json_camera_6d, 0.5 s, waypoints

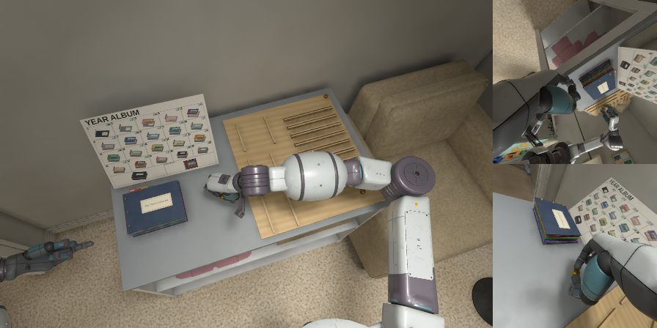R -86 116 1058, 0 44 90, -89 -41 20, 4, tips 24 40 133, 27 74 135, 8 56 79. L -526 250 889, 94 -34 -4, -18 -39 -90, 0, tips 44 -96 117, 40 -136 150, 8 -50 80. Base. Camera 1080, 0 -44 -90
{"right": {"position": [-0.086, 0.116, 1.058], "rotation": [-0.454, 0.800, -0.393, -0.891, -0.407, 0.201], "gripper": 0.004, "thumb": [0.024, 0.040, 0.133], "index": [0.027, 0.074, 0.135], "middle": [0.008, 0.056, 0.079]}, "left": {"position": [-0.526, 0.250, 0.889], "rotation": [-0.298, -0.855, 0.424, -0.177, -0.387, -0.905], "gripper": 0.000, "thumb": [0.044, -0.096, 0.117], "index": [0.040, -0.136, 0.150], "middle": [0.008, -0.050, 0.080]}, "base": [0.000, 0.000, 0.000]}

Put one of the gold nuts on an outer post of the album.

{"right": {"position": [-0.284, 0.111, 1.044], "rotation": [-0.420, 0.816, -0.398, -0.907, -0.379, 0.182], "gripper": 0.000, "thumb": [0.024, 0.045, 0.131], "index": [0.028, 0.069, 0.132], "middle": [0.008, 0.056, 0.079]}, "left": {"position": [-0.526, 0.250, 0.889], "rotation": [-0.298, -0.855, 0.424, -0.177, -0.387, -0.905], "gripper": 0.000, "thumb": [0.045, -0.096, 0.117], "index": [0.040, -0.136, 0.150], "middle": [0.008, -0.050, 0.080]}, "base": [0.000, 0.000, 0.000]}
